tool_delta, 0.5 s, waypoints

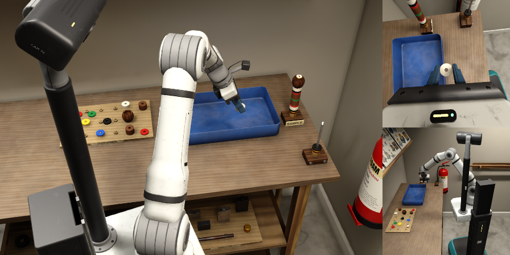R 146 957 1150, 48 88 7, 13 0 -99, 31. Base. Camera 1138, -1 68 74, 100 2 0

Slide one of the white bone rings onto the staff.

R672582565483501530469 B500500500
